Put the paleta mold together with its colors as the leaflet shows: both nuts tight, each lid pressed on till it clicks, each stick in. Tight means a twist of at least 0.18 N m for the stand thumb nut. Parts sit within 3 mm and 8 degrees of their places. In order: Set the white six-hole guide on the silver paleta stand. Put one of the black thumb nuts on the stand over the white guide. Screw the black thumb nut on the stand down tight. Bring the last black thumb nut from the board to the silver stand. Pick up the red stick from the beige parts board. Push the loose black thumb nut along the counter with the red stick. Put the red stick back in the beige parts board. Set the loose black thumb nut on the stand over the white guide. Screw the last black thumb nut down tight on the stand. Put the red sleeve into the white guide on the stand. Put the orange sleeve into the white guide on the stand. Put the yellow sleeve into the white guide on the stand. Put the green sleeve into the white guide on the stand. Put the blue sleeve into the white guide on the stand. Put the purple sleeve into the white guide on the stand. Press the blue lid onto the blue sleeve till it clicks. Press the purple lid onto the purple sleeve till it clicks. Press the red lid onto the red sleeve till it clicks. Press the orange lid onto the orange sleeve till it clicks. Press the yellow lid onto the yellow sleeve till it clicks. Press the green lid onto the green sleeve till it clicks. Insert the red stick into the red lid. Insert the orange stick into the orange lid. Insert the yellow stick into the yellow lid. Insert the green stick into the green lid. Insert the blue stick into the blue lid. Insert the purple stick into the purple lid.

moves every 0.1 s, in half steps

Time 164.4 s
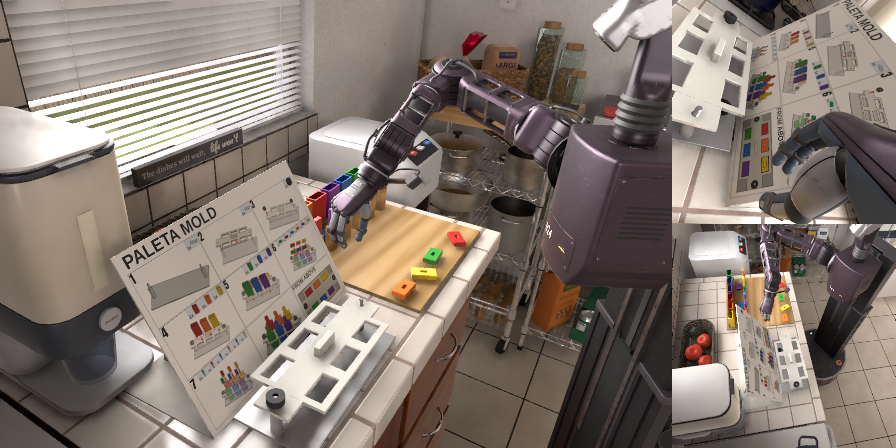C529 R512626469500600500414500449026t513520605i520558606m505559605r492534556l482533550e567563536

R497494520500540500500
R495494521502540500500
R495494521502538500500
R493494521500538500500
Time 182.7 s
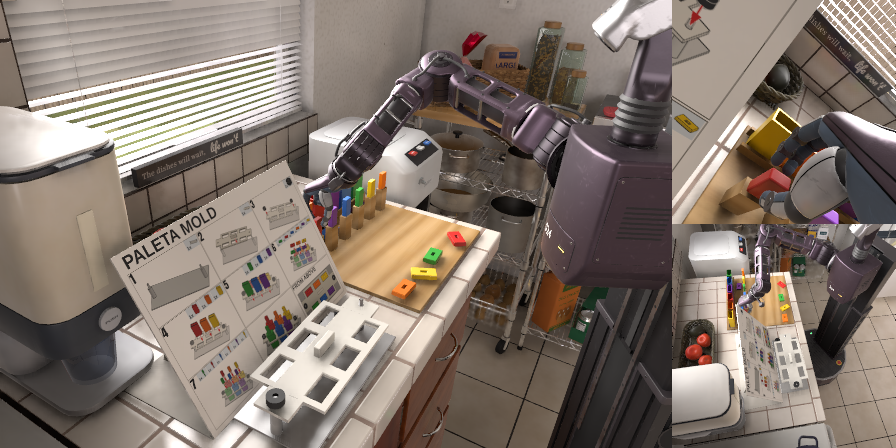C529 R495629497499600498419500559023t513522604i520558605m505558606r492534555l482533549e559558528

R524450471
R539470452500498500500e502474492
R551494436498492500500i500501500
R556514432496482501500
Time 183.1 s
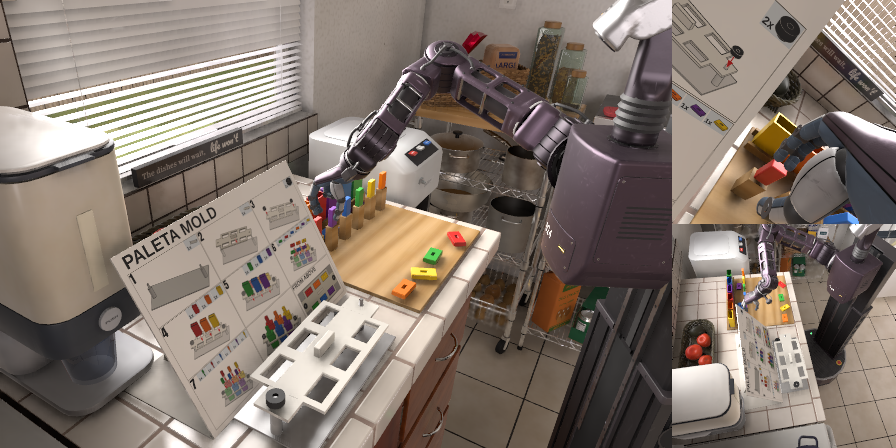C529 R502623488499600498418500557035t513516604i520563605m505563606r492534556l482533550e559553527

R551522436493470504500
R541524442490464506500
R534524445491462504500
R530524439489462503500
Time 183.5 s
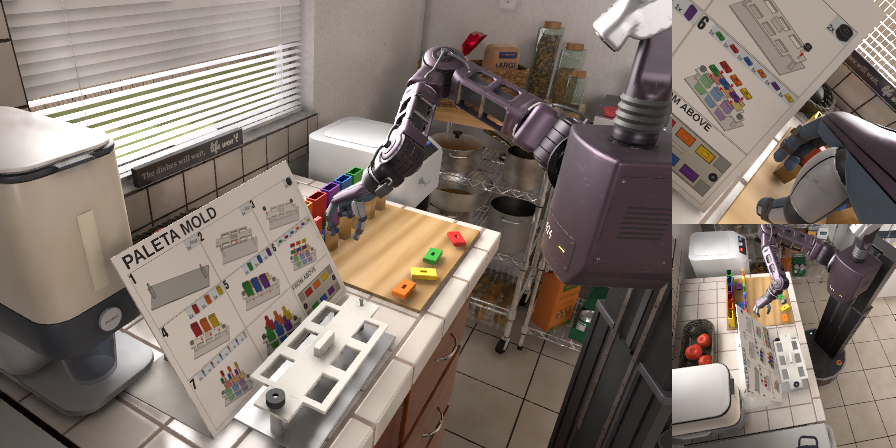C529 R511628476497600492407500537035t513516604i520563605m505564606r492534556l482533550e559557528

R524524436489460503500
R517524434487460503500e493534504
R510522435487462501500
R505520439489468501500
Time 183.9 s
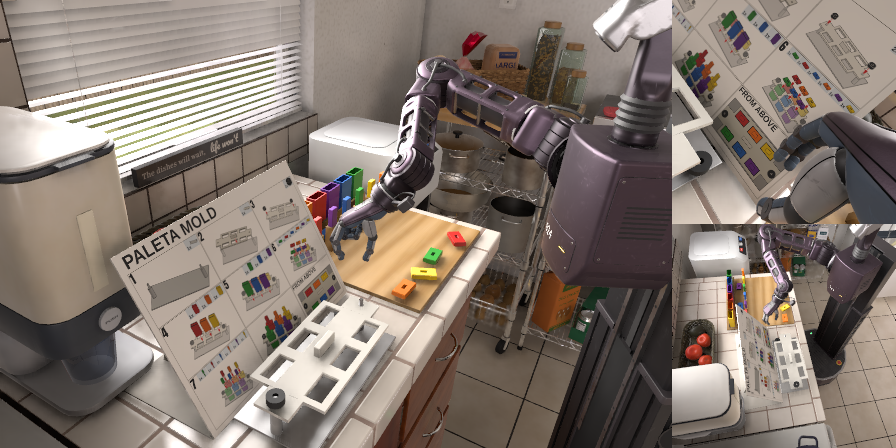C529 R514633463499599483400500510035t513516604i520563605m505564606r492534556l482533550e557563528

R499516448494478500500
R499512463496488499500
R499504479
hold
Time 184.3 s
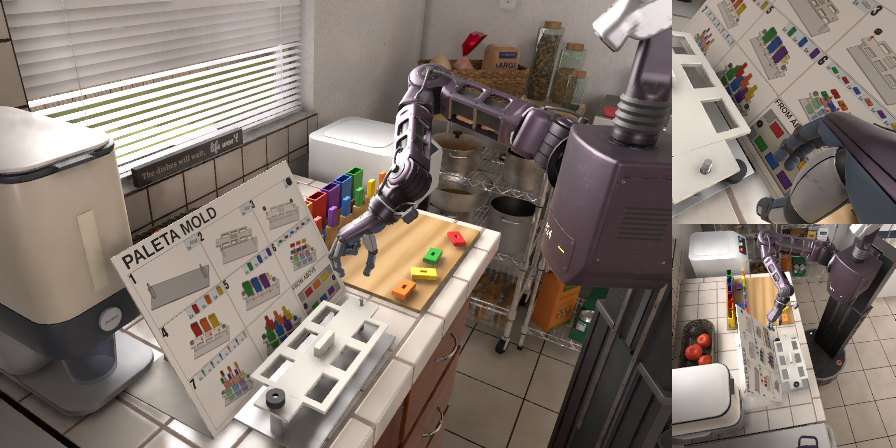C529 R514635455501598480400501499035t513516604i520563605m505564606r492534556l482533550e553565524

R502498499500500502500
hold
hold
R499510487496500499500m500499500
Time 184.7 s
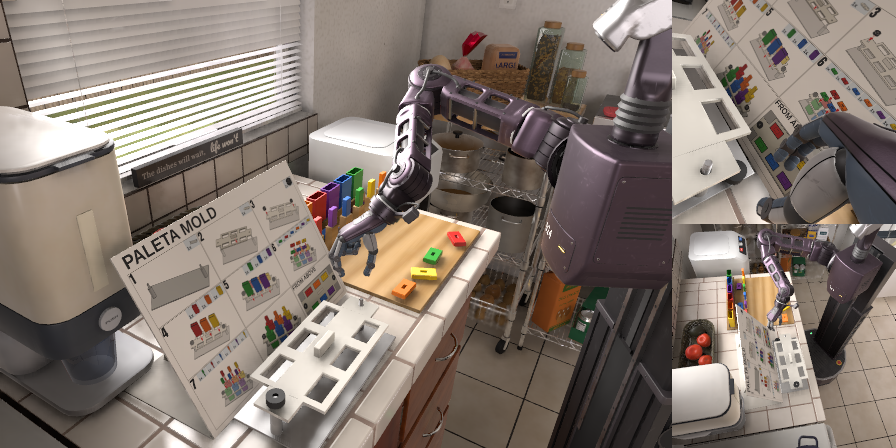C529 R514635455500598479400500499035t513516604i520563605m505564606r492534556l482533550e553565525

R496522476492500500500
R491534471
R486536472
R485538476e477522476
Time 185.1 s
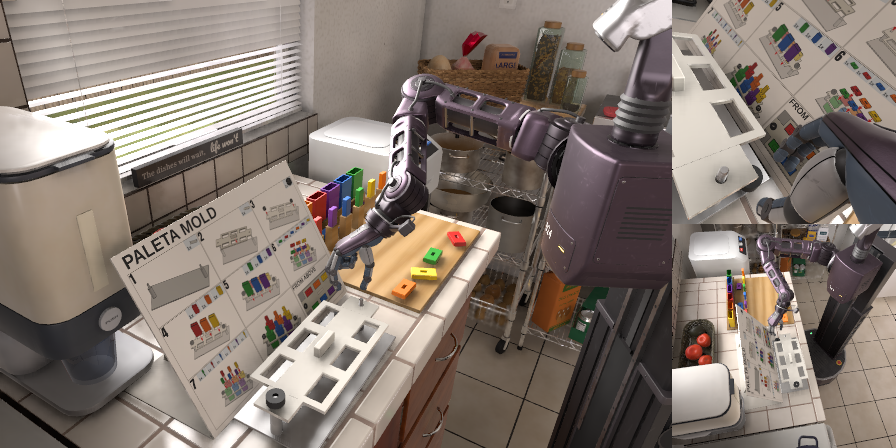C529 R512641450500597476400500499035t513516604i520563605m505563606r492534556l482533550e550571521

R488538483
R491534487
R492530490500500500500
R492528490
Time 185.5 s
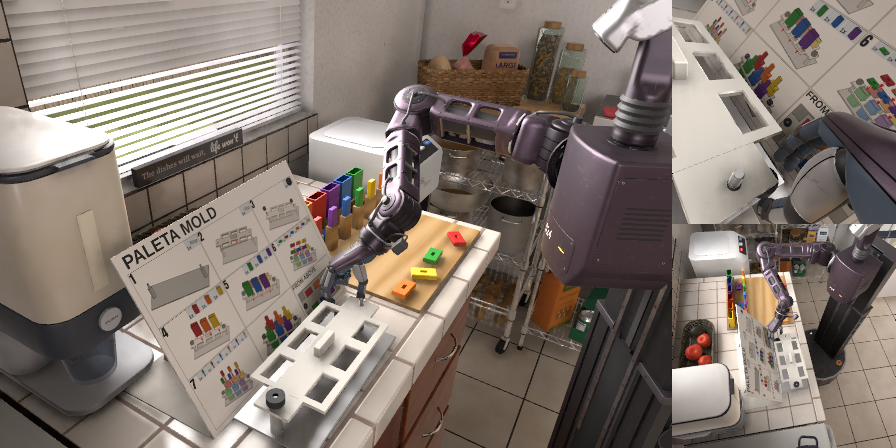C529 R510648447501597476400500499035t513516604i520563605m505563606r492534556l482533550e546575517

R494526490
R496518491
R500512494
R501506496
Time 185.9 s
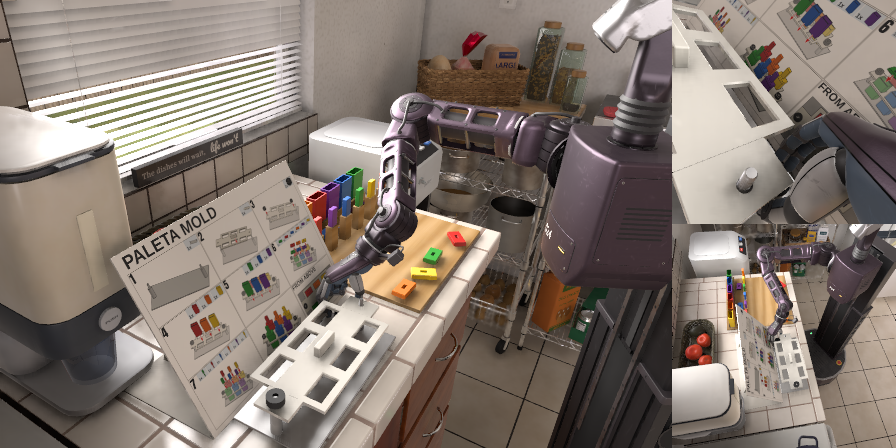C529 R509653446501597476400500499035t513516604i520563605m505563606r492534556l482533550e545579516

R500502498
hold
Rt500505500i500495500m500495500
hold
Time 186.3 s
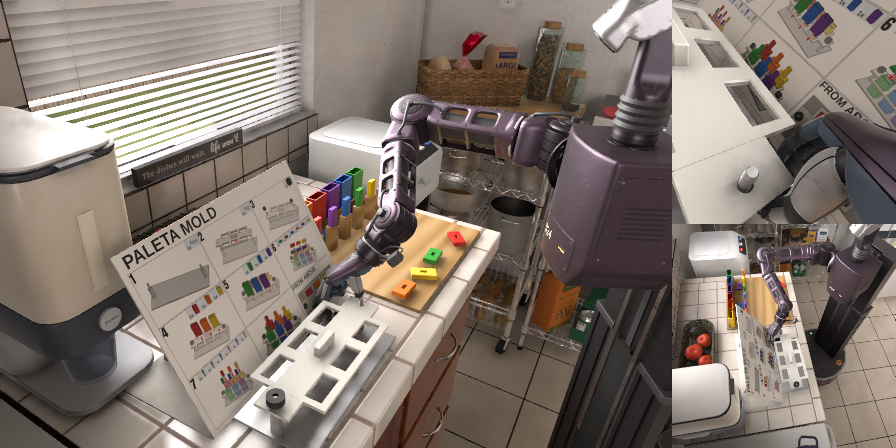C529 R508653446501597476400500499030t513518604i520560605m505560606r492534556l482533550e545579516

Rt500505500i500495500m500494500
Rt500504500i500495500m500494500
Rt500504500i500495500m500494500
Rt500501500i500499500m500499499
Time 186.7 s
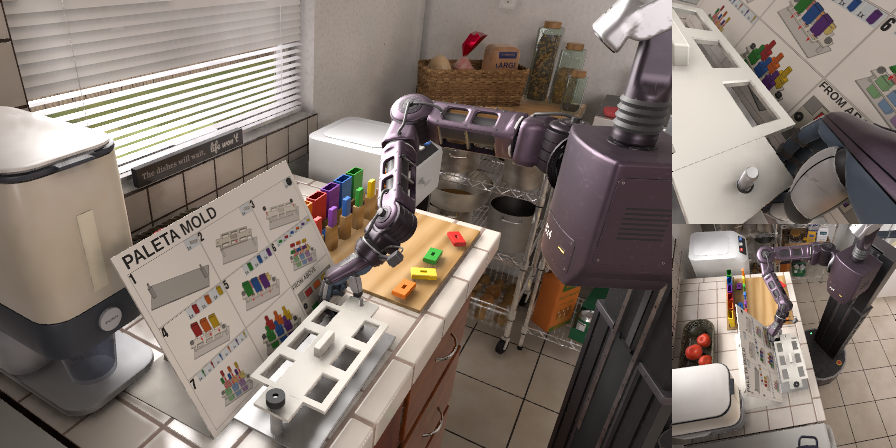C529 R508653446501597476400500499023t513520605i520556606m505555606r492534556l482533550e545579516

Rt501510498i499497499m500497498r500500498l500500499
Rt501518495i499494498m500493497l500500498
Rt502522493i499491497m500490496r500500497l501500498
Rt502520493i499490497l501500498
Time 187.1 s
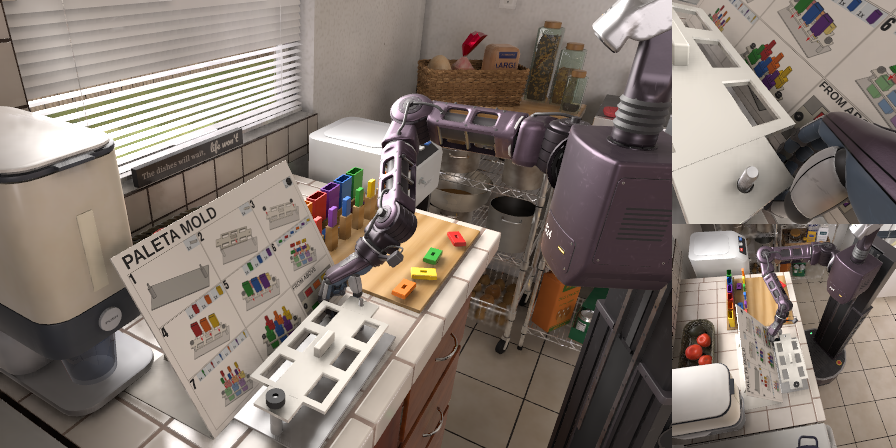C529 R508653446501597476400500499020t513523604i520556605m505555605r492533553l482533548e545579516

Rt502520493i499489497m500489496r500500498l501500498
Rr500500498
Ri498489497r500500498l500500498
hold
